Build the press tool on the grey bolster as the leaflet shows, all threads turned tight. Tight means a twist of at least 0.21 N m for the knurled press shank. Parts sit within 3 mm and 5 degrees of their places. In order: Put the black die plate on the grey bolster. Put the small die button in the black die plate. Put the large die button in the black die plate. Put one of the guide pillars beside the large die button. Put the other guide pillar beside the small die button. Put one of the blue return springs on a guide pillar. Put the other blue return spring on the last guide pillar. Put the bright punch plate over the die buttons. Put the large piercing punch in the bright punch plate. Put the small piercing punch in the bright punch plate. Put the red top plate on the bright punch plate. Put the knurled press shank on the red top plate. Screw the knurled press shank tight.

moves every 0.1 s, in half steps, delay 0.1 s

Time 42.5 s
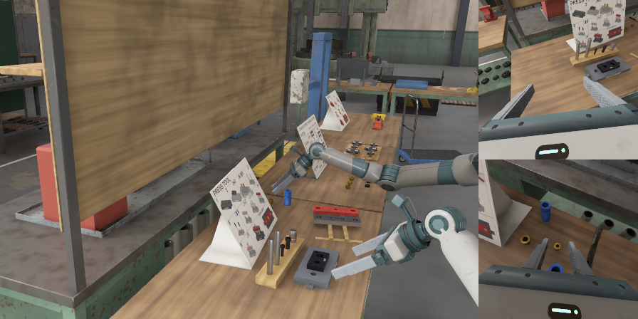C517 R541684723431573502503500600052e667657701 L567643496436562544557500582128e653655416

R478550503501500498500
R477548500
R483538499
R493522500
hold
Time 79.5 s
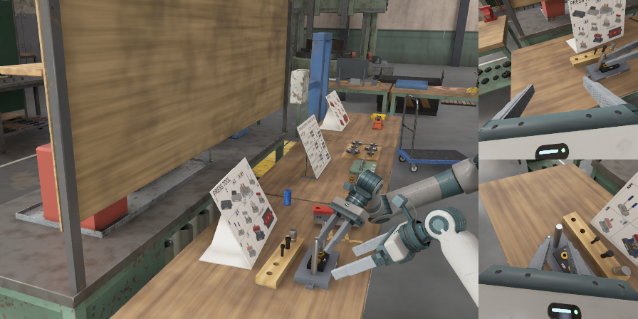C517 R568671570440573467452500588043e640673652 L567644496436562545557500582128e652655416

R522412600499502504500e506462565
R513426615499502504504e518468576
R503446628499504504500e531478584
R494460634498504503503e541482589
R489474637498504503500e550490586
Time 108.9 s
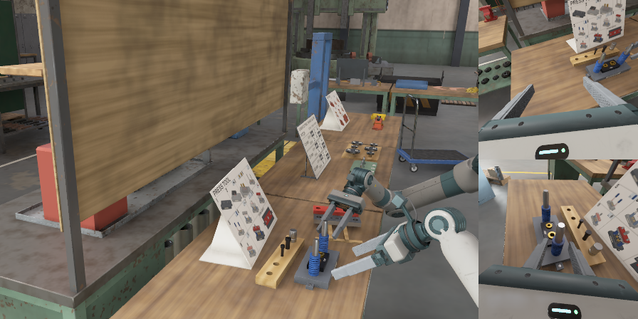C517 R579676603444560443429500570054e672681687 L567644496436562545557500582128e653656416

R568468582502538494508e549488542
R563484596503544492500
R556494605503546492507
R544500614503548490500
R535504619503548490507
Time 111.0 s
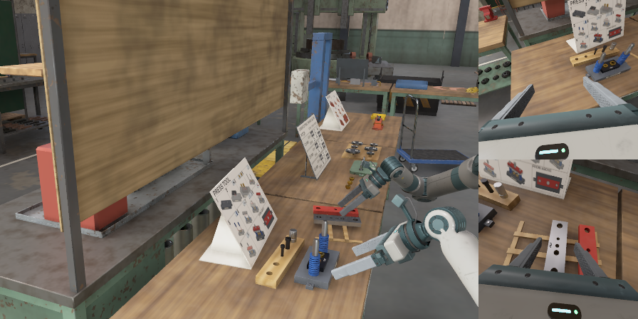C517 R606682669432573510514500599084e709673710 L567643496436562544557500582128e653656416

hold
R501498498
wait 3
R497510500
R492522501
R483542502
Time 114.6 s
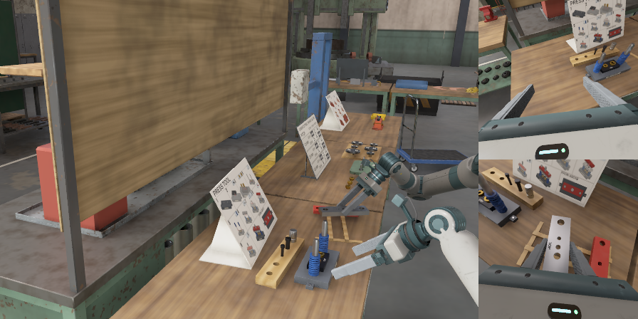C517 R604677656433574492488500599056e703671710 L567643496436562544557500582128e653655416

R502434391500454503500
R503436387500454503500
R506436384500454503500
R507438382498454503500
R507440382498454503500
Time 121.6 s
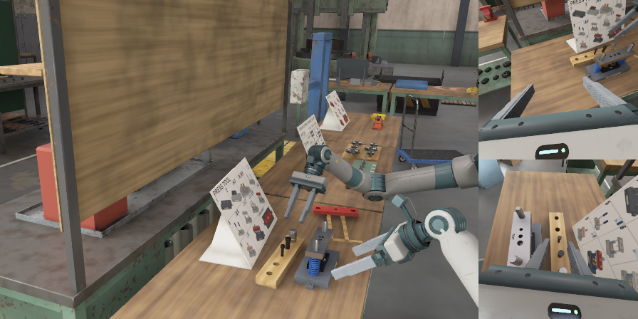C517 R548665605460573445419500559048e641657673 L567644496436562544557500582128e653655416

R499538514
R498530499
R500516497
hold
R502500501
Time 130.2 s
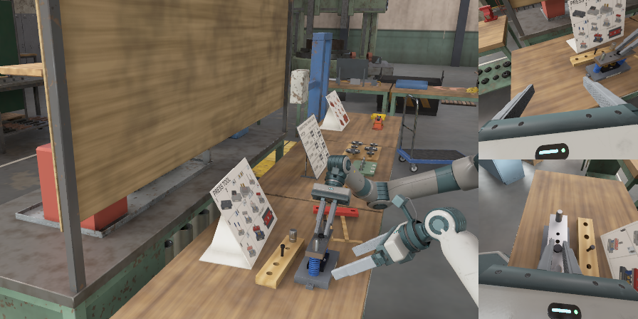C517 R570669585470573438410500543022e645666671 L567644496436562544557500582128e653655416

hold
R503498500
R503492502
R505482506
R499466514499502502500
R487448520499504502500
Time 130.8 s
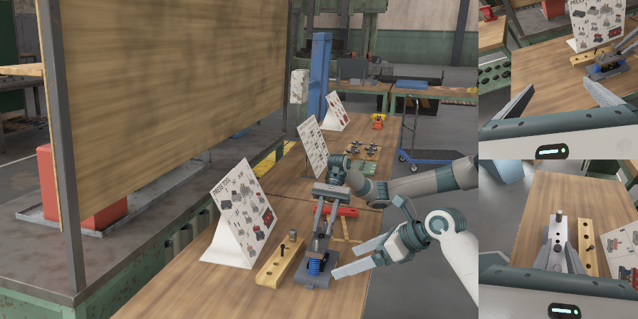C517 R570668585471573438410500543034e645666672 L567644496436562544557500582128e653655416

R457450527498510503505
R418470538494518505500e480480487
R390500542491524506503e486498479
R379522544490528507500e488508473
R395536533491524506500
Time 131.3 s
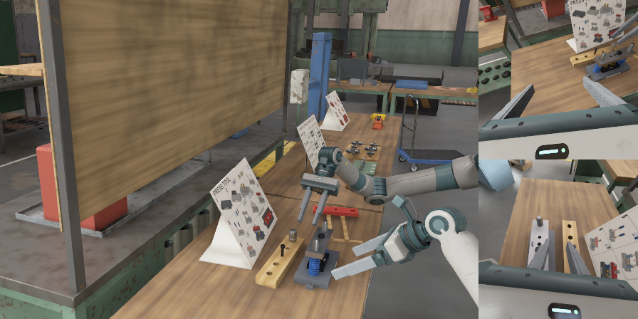C517 R555662592462570439415500553042e642661671 L567644496436562544557500582128e653656416

R422546516495518504500
R450544502498512503500
R474538495
R489524494
R497512498
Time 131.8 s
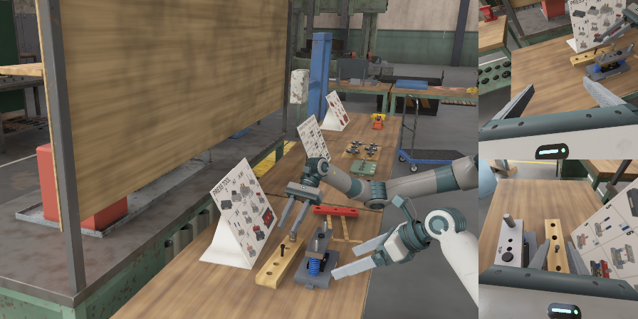C517 R541671594455567441421500561042e641664666 L567644496436562544557500582128e653655416

hold
R502500501
hold
hold
R501506498
R496518495
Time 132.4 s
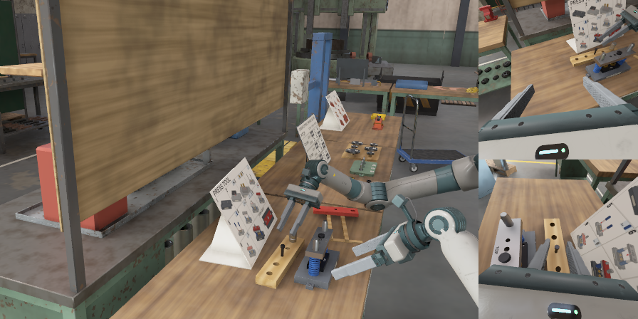C517 R541672594454567441421500561042e641665665 L567644496436562544557500582128e653655416

R491536488
R488546483
R489544482
R491534486
R496520492
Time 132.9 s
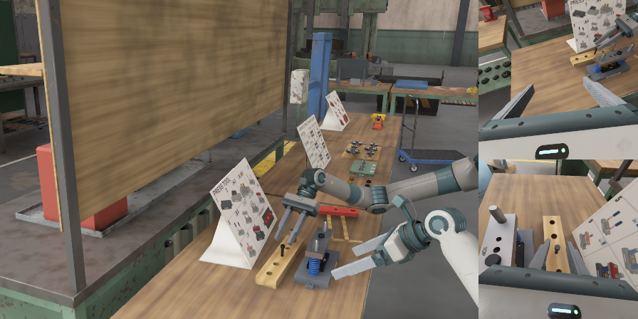C517 R538680591455567441421500561042e641667662 L567644496436562544557500582128e653655416

hold
hold
hold
R502496501500500500460
R502496501500500500460
R502496501500500500460
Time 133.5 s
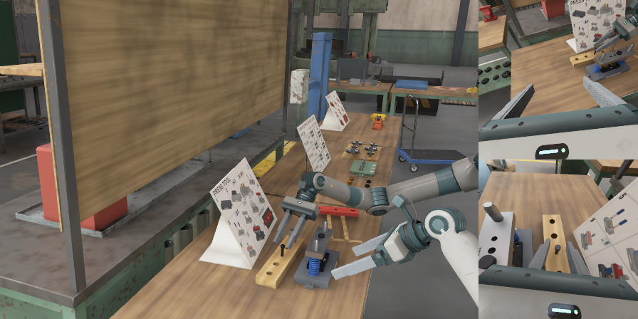C517 R538682590454567441421500561040e641668661 L567644496436562544557500582128e653655416

hold
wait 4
R503486502
R503472502
R503448502
R507430498
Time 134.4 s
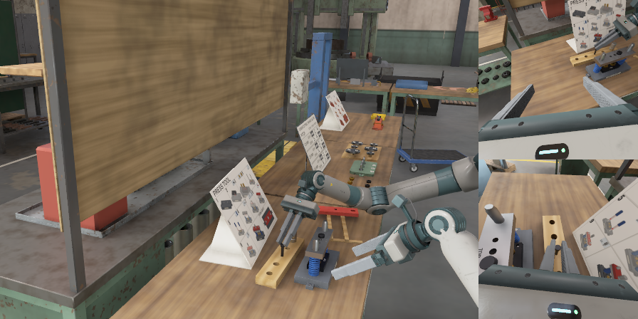C517 R538680590454567441421500561015e641667662 L567644496436562544557500582128e653655416

R519408485e480466497
R537396471
R555390454
R568392444
R577400435
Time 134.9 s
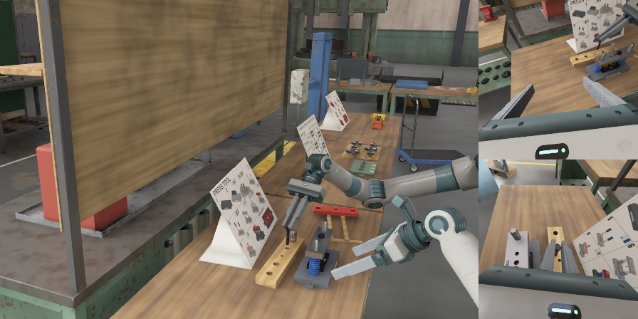C517 R544660584454567442421500562015e636659662 L567644496436562544557500582128e653655416

R584410433
R582440439
R575472451e496506485
R552504472
R528520489
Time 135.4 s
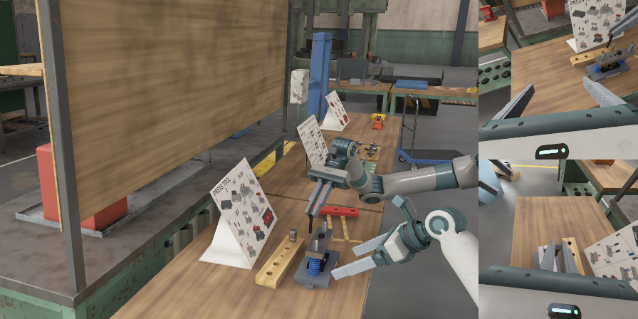C517 R559646572454567442421500562015e634655660 L567644496436562545557500582128e653655416

R513520500
hold
hold
hold
hold
hold
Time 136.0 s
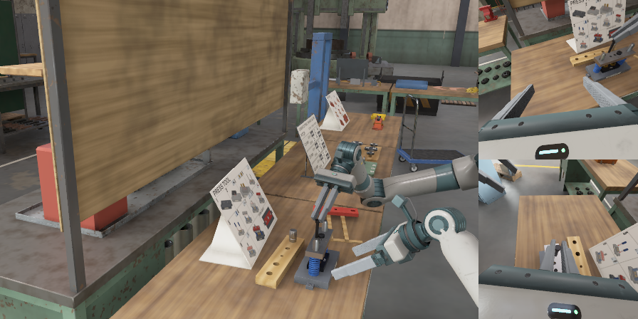C517 R562649571454567441421500561015e635659660 L567644496436562544557500582128e653655416

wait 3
R509500512
R515504519
R519514525
R519522522
R514526515
R508526509
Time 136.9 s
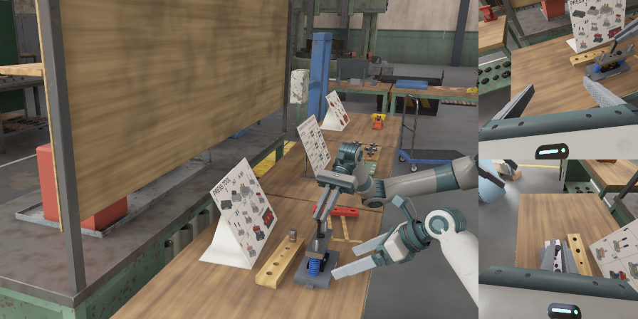C517 R565651574454567441421500562015e638661663 L567644496436562544557500582128e653655416

R505522504
R503518502
R502510501
hold
hold
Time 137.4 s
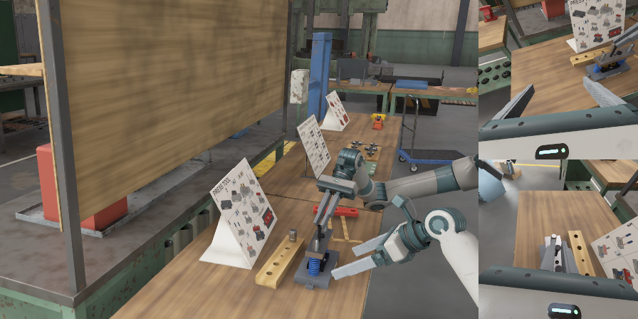C517 R565656575454567441421500561015e640664664 L567644496436562544557500582128e653655416

hold
R504506501
R504516501
R503534502
R502546501
R502550501
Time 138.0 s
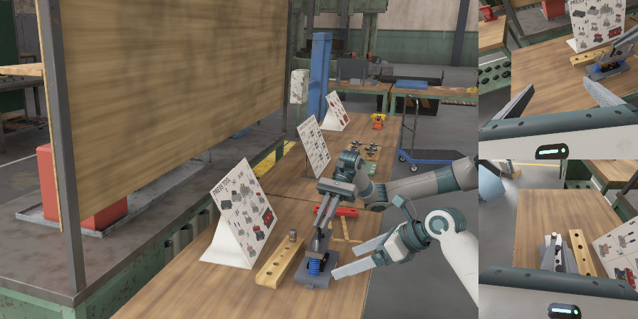C517 R566659575454567441421500561015e641666664 L567644496436562544557500582128e653655416

R502546501
R503532502
R503522502
R503512502
hold
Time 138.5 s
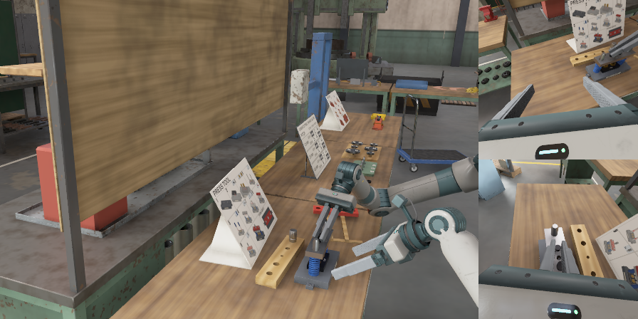C517 R566668575455567441421500561015e645671665 L567644496436562544557500582128e653655416

hold
hold
R502498501500500500513
hold
hold
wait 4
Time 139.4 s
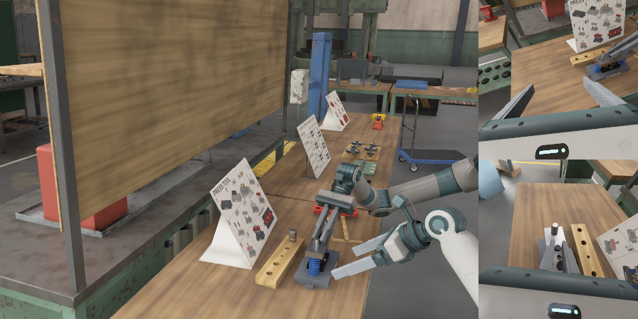C517 R565669575455567441421500561028e645672665 L567644496436562544557500582128e653655416

hold
R505492504
R508484506
R509464512e492486501
R512440517500502500500
R518424536500508500500
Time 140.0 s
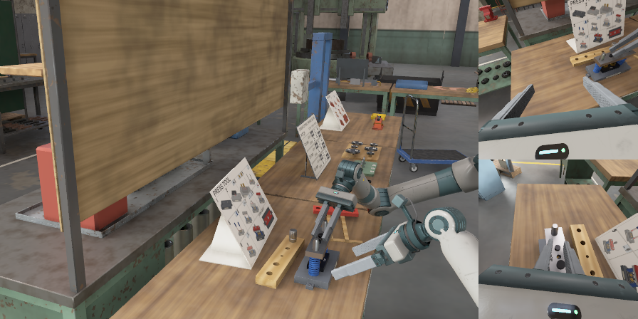C517 R566666576454567441421500562028e645671665 L567644496436562544557500582128e653655416

R528422562501516498500
R538432592501524498507
R545452612502528497500
R550472623501530496510
R552486627501532496500e557502574
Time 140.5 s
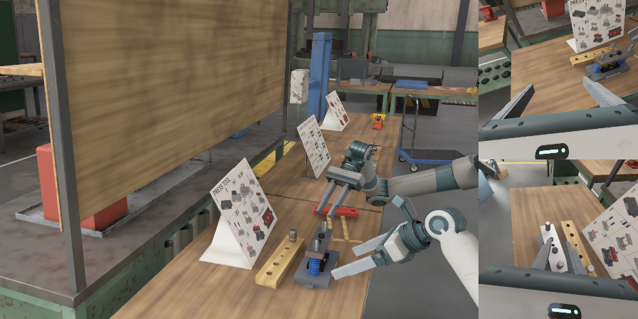C517 R574651595446568451433501574043e648663678 L567644496436562545557500582128e653655416

R552496630500532497509e567506574
R552502630501532498500
R552506630502532497508
R552510630502532497500
R552512630501532496509
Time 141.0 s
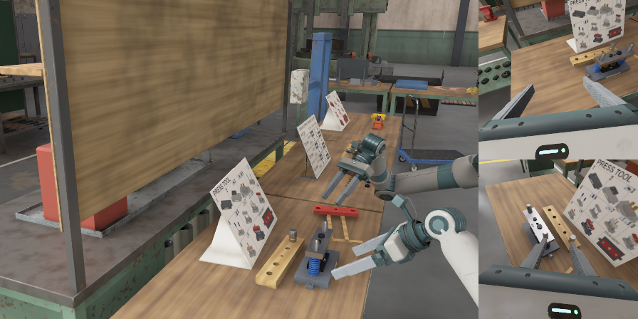C517 R584651620438569463450501587060e661664691 L567644496436562545557500582128e653656416

R552516630501532496500
R553518628502532497508
R553520628502532497500
R553520628502532497508
R553524628501532498500
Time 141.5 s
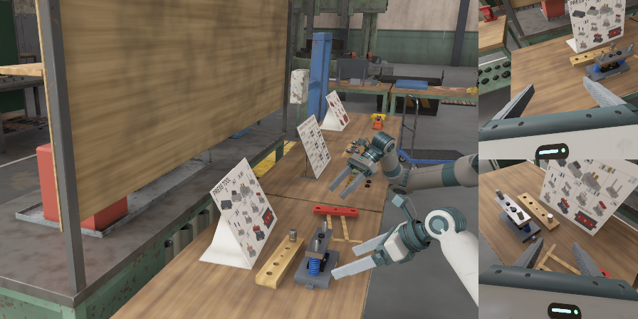C517 R595655648432571480473501596085e682663707 L567643496436562545557500582128e653656416

R552528627501532498500e616494543
R552532627502532497500e615490537
R548536625502532497500
R547544624502532497500
R543556615502532497500
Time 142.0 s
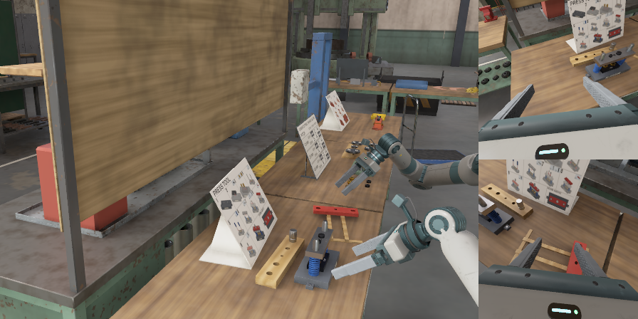C517 R605662675431572497496501600085e708661717 L567643496436562545557500582128e653656416

R535568602501530498500
R522574580501524498500
R511572551
R501560526501508498500
R496544509
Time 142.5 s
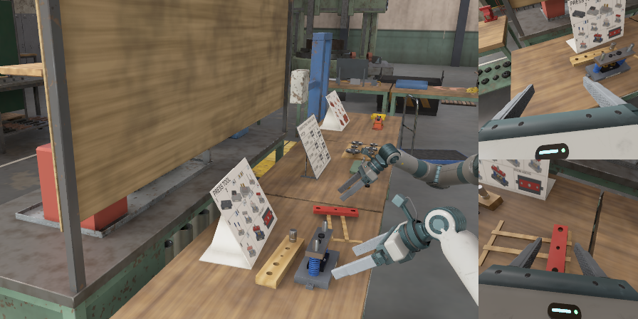C517 R610677693432573508513501599085e727661718 L567643496436562544557500582128e653656416

R495526504
R497512500
hold
hold
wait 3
R501498498
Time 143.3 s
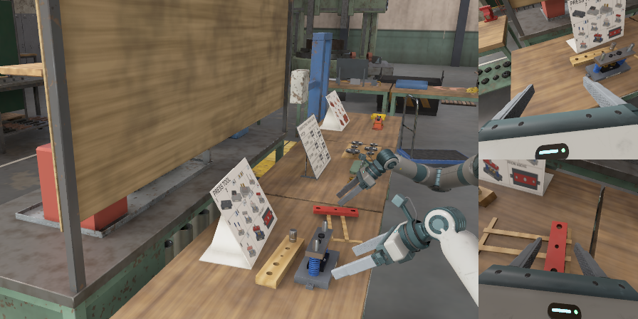C517 R609682694433573510515500599085e728664717 L567643496436562544557500582128e653656416

hold
R502498497
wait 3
R497508500
R492522501
R483542502
R479556504
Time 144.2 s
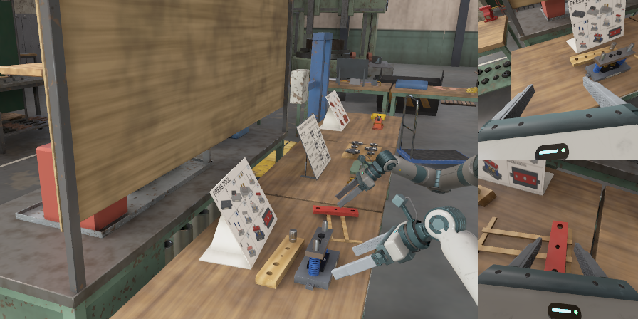C517 R608684694433573510515500599085e728665716 L567643496436562544557500582128e653656416

R480554503
R486542502
R492522501
hold
R500500500
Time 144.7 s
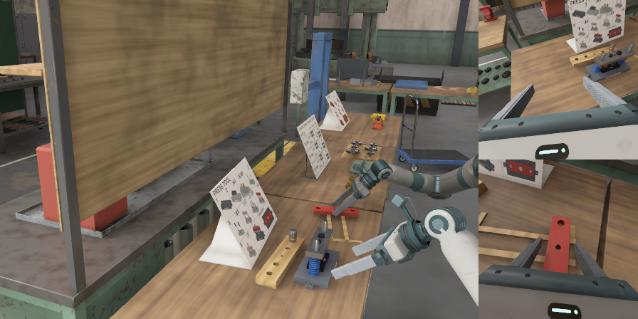C517 R605694695433573509514500599085e727671713 L567643496436562544557500582128e653656416

hold
R503498500502500501460
R503498500502500501460
R503498500500500500460
R501498498500500500460
R501498498500500500490
R501498498500500500490
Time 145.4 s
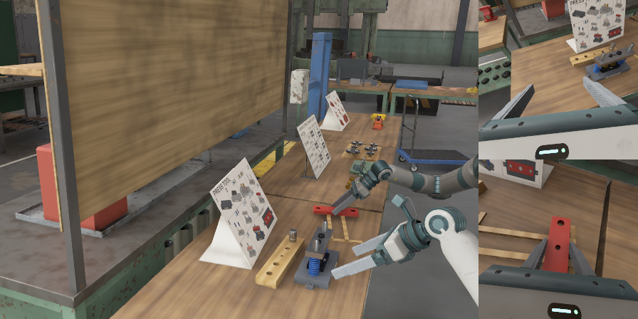C517 R605694695432573510514500599056e727672713 L567643496436562544557500582128e653656416

R501498498500500500490
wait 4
R500486500
R501472498
R498446486500496500500
R496418469500488503500
R494402435500476503500
R489402409500464503500
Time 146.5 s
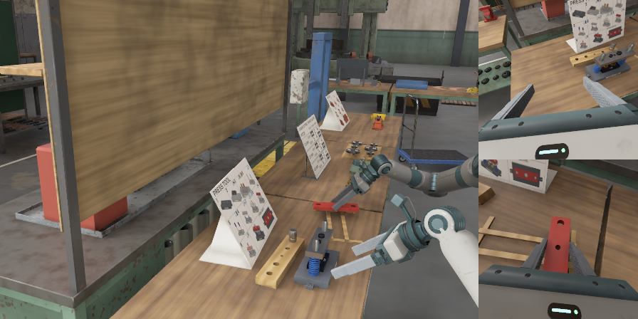C517 R604686692433574507510500599056e723669714 L567643496436562544557500582128e653655416

R485412388500458503500
R481422380500454503500
R481430373500452503500
R481432370499452504500
R482434368498452503500
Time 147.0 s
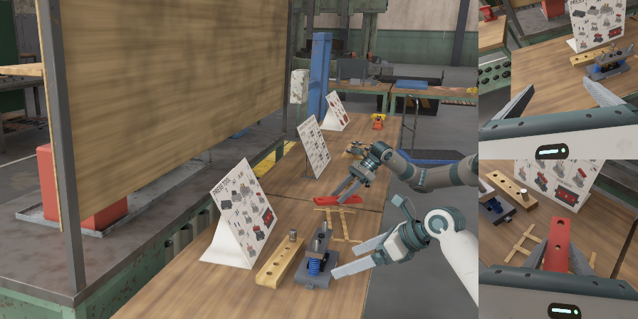C517 R600670668434574486478500598056e708665715 L567644496436562544557500582128e653655416

R482438368499452502500
R482440368499452502500
R482442368500452503500
R483444367498454503500
R483446367498454503500
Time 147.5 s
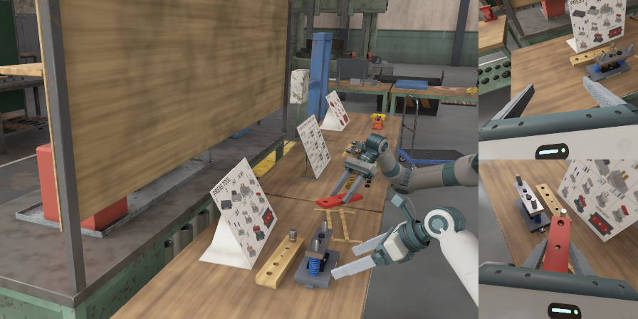C517 R595659639444574463445500584056e685663708 L567644496436562544557500582128e653655416

R483450367498454503500
R482450368499452502500e388488425
R482454368499452502500e390488416
R482458368499454502500e397484414
R479468369499456502500e407484414
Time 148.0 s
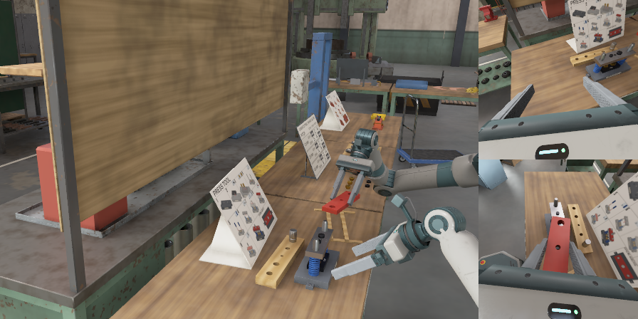C517 R591650610461574445419501559056e660660694 L567644496436562544557500582128e653655416

R476480376499460502500
R473500399499470502500
R473518429498482503500
R479526461498492503500
R486522485
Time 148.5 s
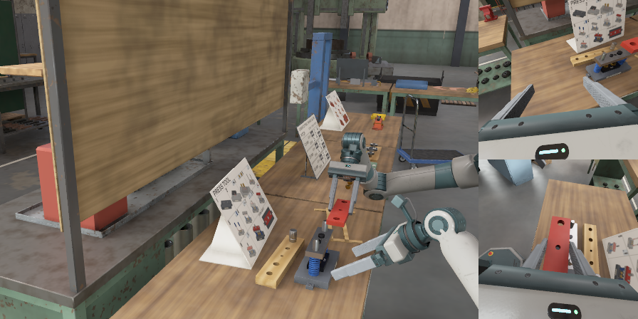C517 R584650587475574437407500537056e644658676 L567644496436562544557500582128e653655416

R494510498
hold
hold
hold
hold
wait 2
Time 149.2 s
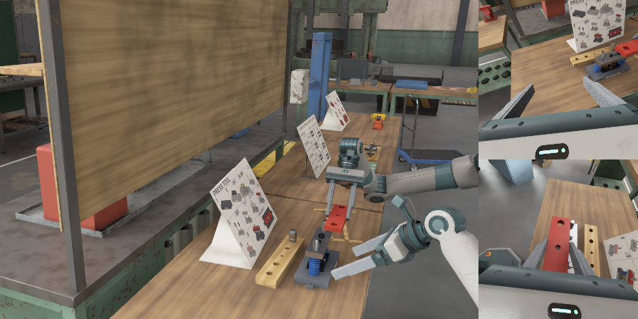C517 R583654586475573437407500537056e644660675 L567644496436562544557500582128e653655416

R504492505
hold
hold
R505490504
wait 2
R494492498
R480494493
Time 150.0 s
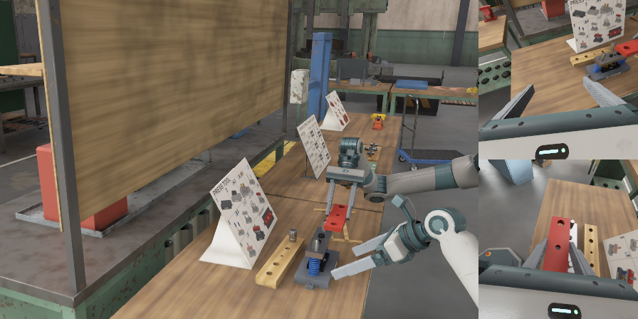C517 R583653586475573437407500537056e644660675 L567644496436562544557500582128e653655416

R455496481
R438498473
R435504470
R444512478499500502500
R467518487
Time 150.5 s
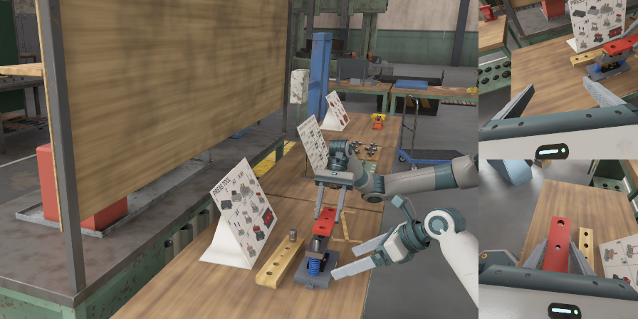C517 R571655581475573437407500537056e639658669 L567644496436562544557500582128e653655416

R487520498
R500520500
R503524502
R504532501
R503540502
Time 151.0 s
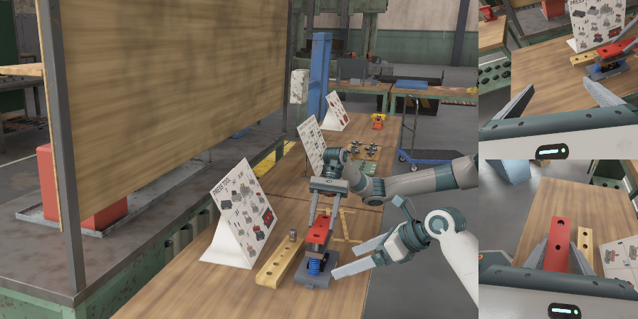C517 R568662580475573437407500537056e639660666 L567644496436562544557500582128e653655416

R505536504
R505526504
R505510504
hold
hold
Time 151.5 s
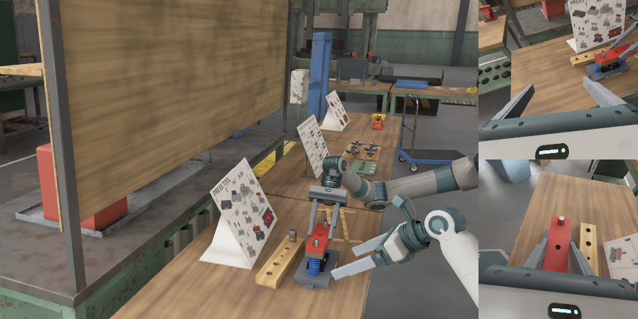C517 R568669580475573437407500537056e642665667 L567644496436562544557500582128e653655416

R503498500500500500518
hold
hold
hold
R502500504
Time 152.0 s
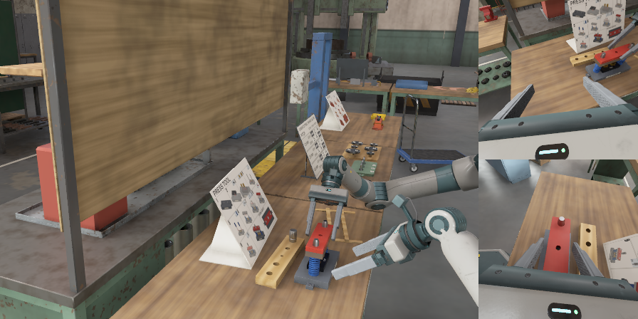C517 R568669579475573437407500537074e642665667 L567644496436562544557500582128e653655416

R505490506e498500496
R504478511
R498458516
R488444526499502502495
R464446551497512500500
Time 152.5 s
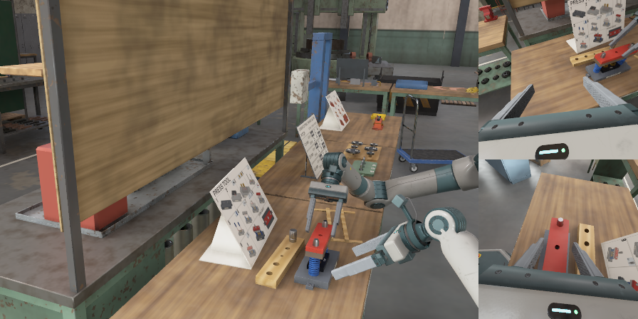C517 R568665581475573437407500537074e641663667 L567644496436562544557500582128e653655416

R442462576496522502492
R437482600495528504500
R441498614494532505494
R457512623494534505500e542522547
R471524624494534505500
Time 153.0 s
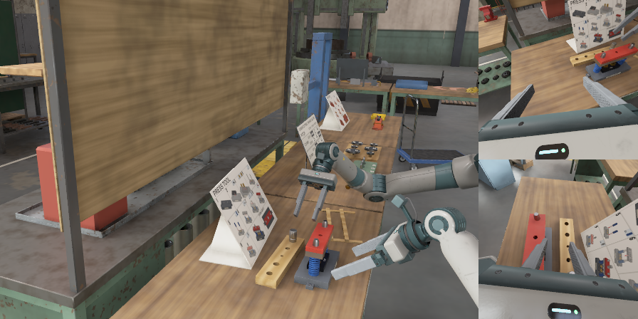C517 R556660600463570440415500552056e642659673 L567644496436562545557500582128e653655416

R489536617494532505500
R501544604495528504500
R508552572498518503500
R507552538499510502500
R502544511
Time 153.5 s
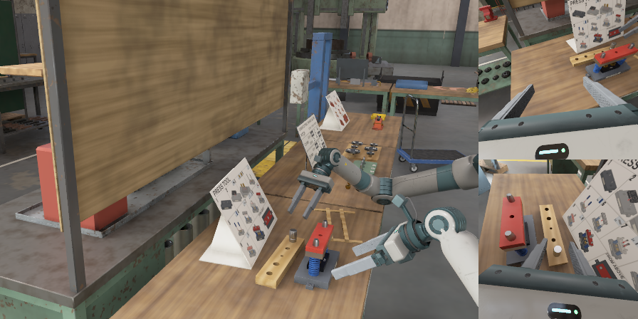C517 R554670621449567446427500568056e657668685 L567643496436562544557500582128e653655416

R498532499
hold
R501506498
hold
hold
